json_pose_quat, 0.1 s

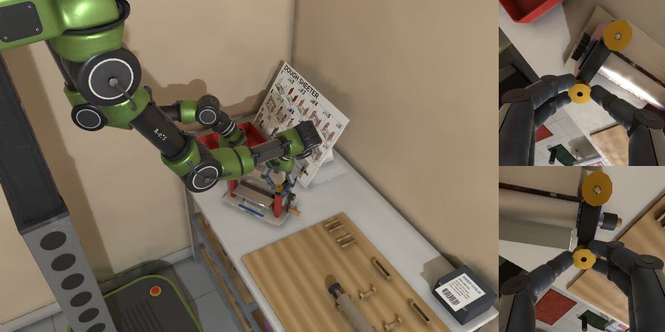R 543 -181 154, 0 0 -100, 64 -77 0, 16, tips 0 -17 145, 12 16 145, -12 17 146. L 472 -23 158, 0 0 -100, 78 -63 0, 17, tips 0 17 145, 12 -15 146, -12 -18 146. Base. Camera -94 -996 1223, 39 61 -69, 84 -55 0
{"right": {"position": [0.543, -0.181, 0.154], "rotation": [0.000, 0.940, 0.340, 0.000], "gripper": 0.016, "thumb": [0.000, -0.017, 0.145], "index": [0.012, 0.016, 0.145], "middle": [-0.012, 0.017, 0.146]}, "left": {"position": [0.472, -0.023, 0.158], "rotation": [0.001, 0.903, 0.431, -0.002], "gripper": 0.017, "thumb": [0.000, 0.017, 0.145], "index": [0.012, -0.015, 0.146], "middle": [-0.012, -0.018, 0.146]}, "base": [0.000, 0.000, 0.000]}

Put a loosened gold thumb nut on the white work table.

{"right": {"position": [0.543, -0.183, 0.152], "rotation": [0.000, 0.954, 0.299, -0.001], "thumb": [0.000, -0.018, 0.145], "index": [0.012, 0.017, 0.145], "middle": [-0.012, 0.018, 0.146]}, "left": {"position": [0.472, -0.024, 0.158], "rotation": [0.001, 0.903, 0.430, -0.002], "gripper": 0.002, "thumb": [0.000, 0.005, 0.140], "index": [0.012, -0.007, 0.143], "middle": [-0.012, -0.008, 0.143]}}
